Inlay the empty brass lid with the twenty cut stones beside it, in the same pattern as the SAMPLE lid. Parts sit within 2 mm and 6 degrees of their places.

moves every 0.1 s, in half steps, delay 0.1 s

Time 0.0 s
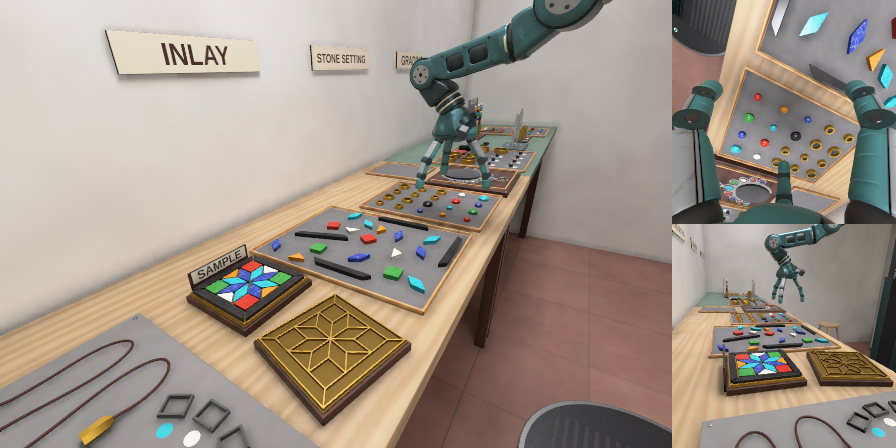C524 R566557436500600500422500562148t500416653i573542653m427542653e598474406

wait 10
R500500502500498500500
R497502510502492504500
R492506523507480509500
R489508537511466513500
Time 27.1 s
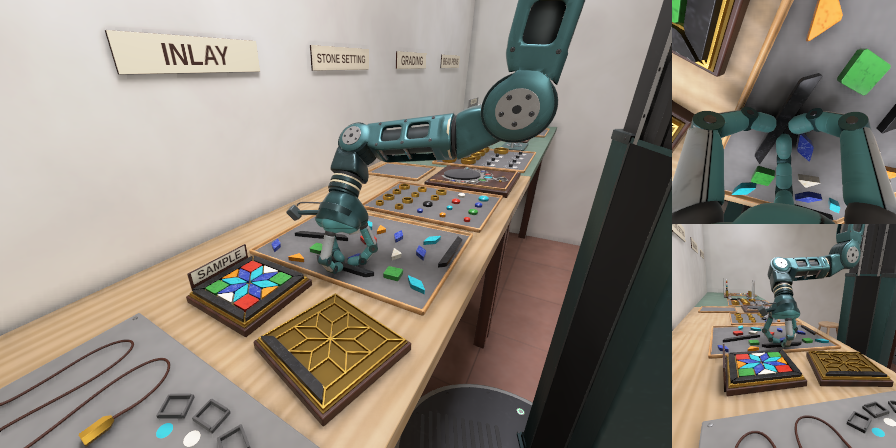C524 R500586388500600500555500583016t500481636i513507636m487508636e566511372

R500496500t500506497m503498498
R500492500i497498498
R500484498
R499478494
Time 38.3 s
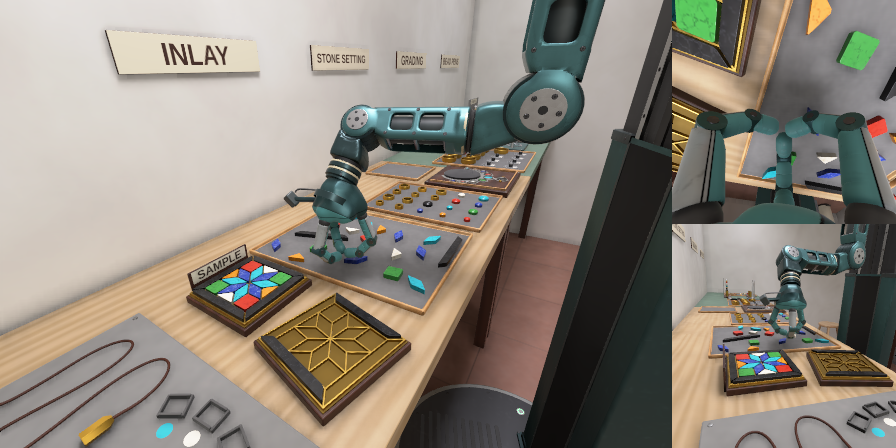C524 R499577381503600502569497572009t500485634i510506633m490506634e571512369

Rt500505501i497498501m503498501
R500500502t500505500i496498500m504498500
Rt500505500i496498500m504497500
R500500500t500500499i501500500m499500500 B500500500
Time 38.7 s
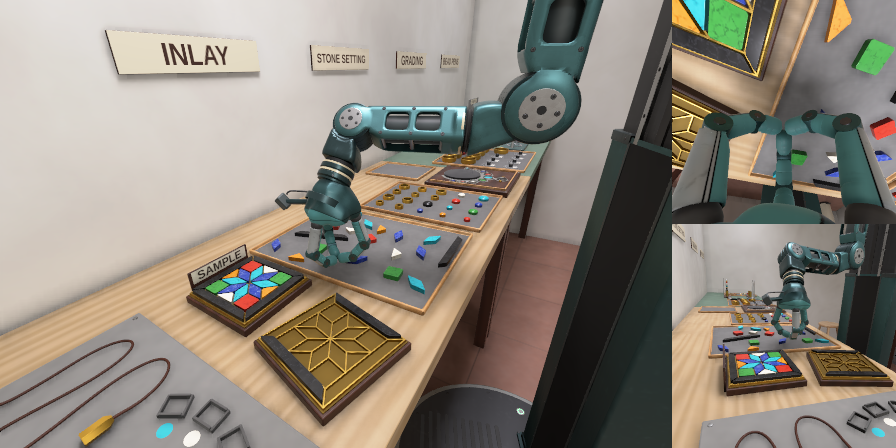C524 R497577378503600502569497572004t500489637i508505636m492505637e570512369

R505502506t500492500i507504500m493504500
R512502517t500486501i512507499m488507499
R521502528t500483502i515509500m484509500
R526502538t500486500i513508500m486508500
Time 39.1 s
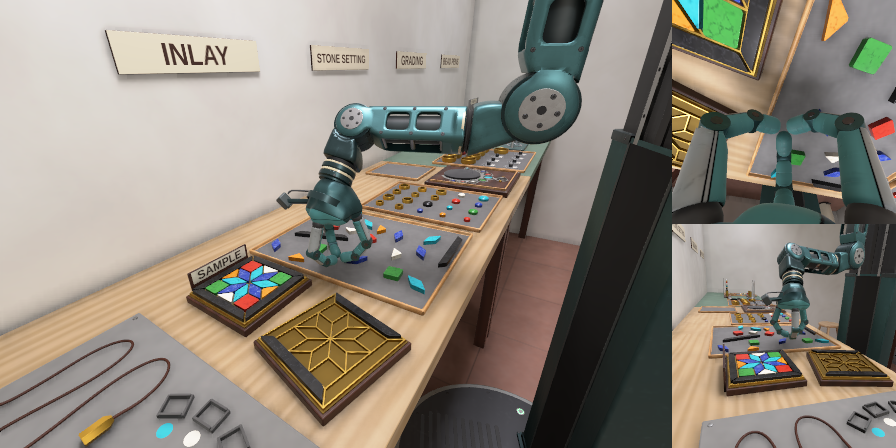C524 R498577380503600502569497572014t500484637i513507636m487507636e570512369

R528504542
R528504542
R523502532
R516502523
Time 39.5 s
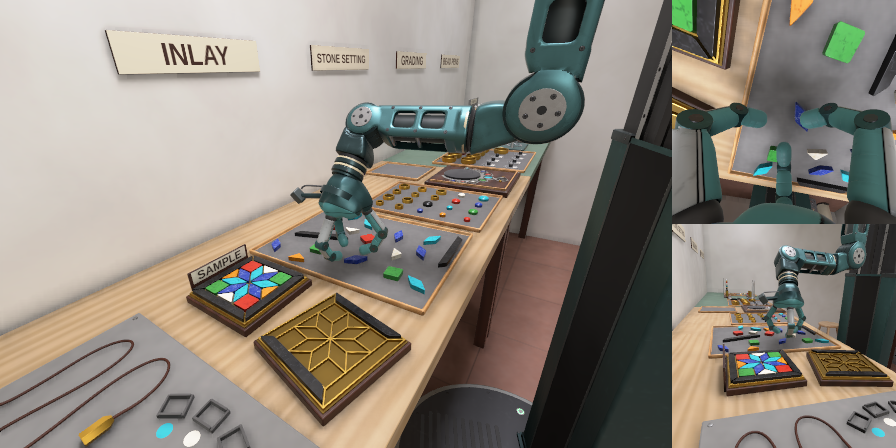C524 R504578388503600501569497572043t500470637i525515636m474515636e572512368

R507502513
hold
hold
hold
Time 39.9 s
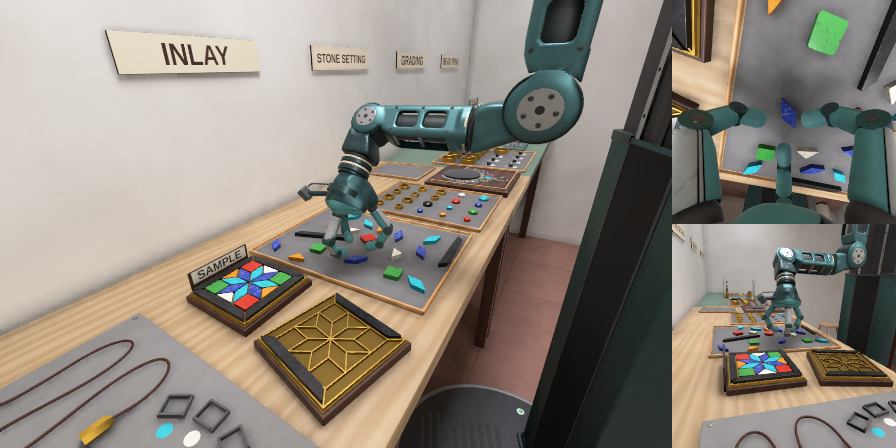C524 R506578391503600501569497572044t500470637i526515636m474515636e572512368

R502498502500506502500t500501500m501500500
R502500504500512502500
R505504506498518504500
R503506506498518504500
R502514504498512502500
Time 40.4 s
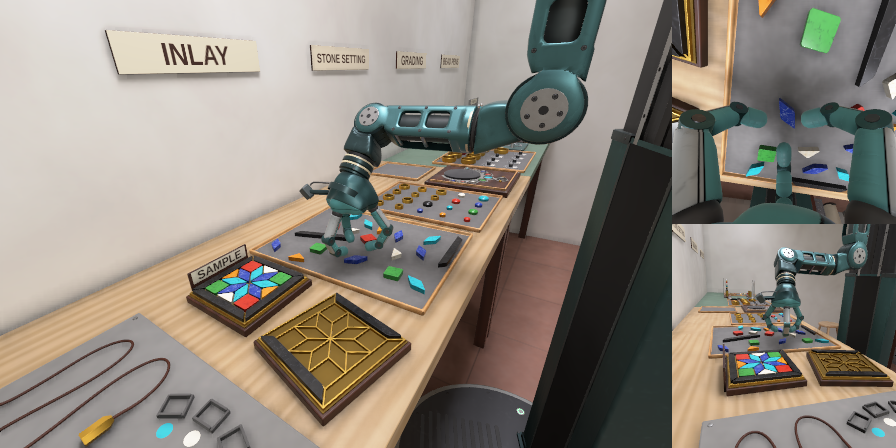C524 R506578392501600501574498567043t500470637i526515636m474515636e573512367

R502520500
R500516500
hold
R500500500
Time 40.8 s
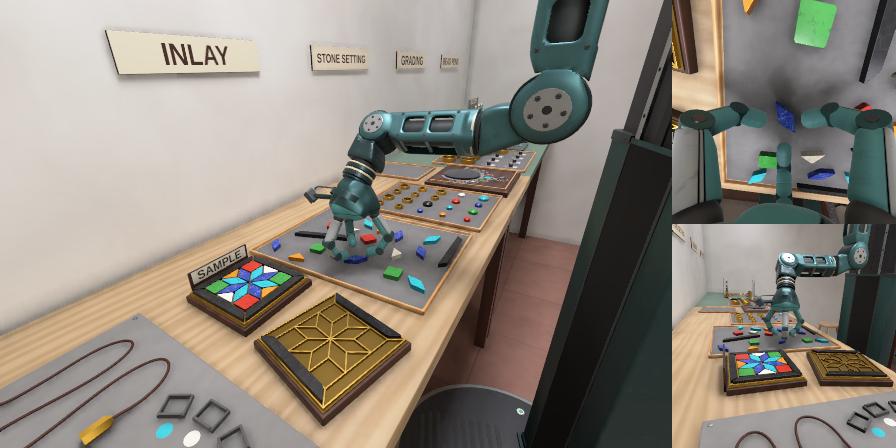C524 R507581392501600500578500563043t500471637i526515636m474515636e574512367

hold
hold
hold
R500512500t500503500i498499500m502499500
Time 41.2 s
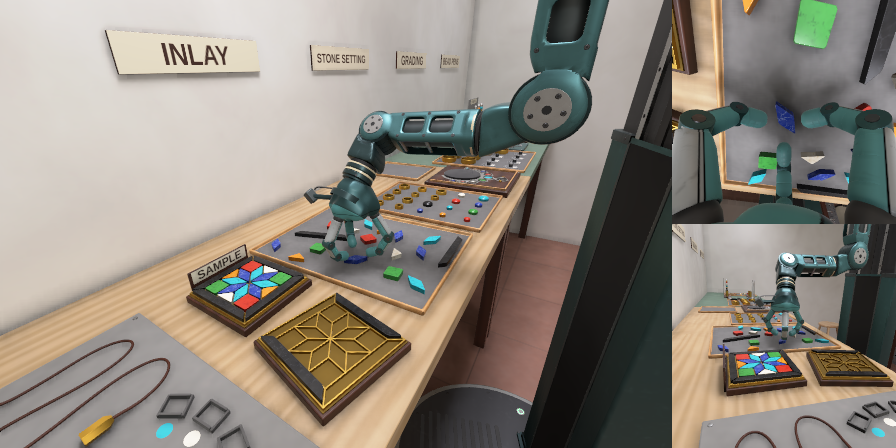C524 R507581392500600500577500563043t500471637i526515636m474515636e574512367

R500522500t500505500i496498500m504498500
R500520500t500505500m504498500
R500510500t500504500i496498500m504498500
R500504500t500503500i496498500m504498500
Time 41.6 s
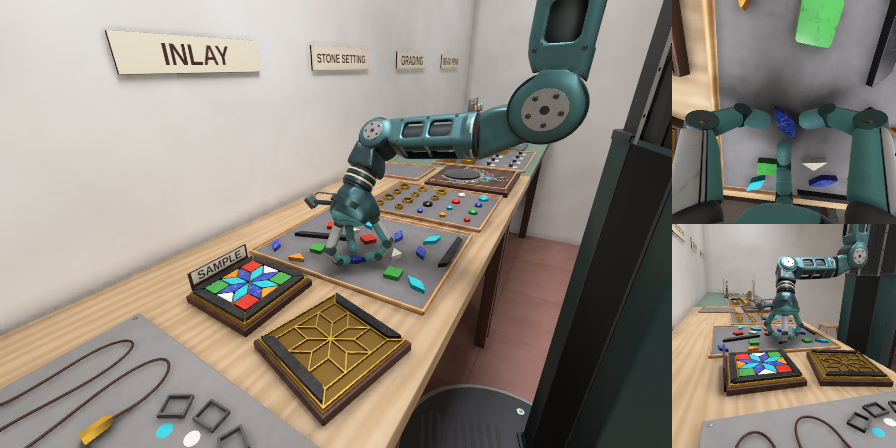C524 R507585392501600500577500563036t500475637i523513636m477513636e573512367

R500502500i496498500m504498500
Rt500503500i496498500m504498500
Rt500503500i496498500m504498500
Rt500504500i496498500m504498500
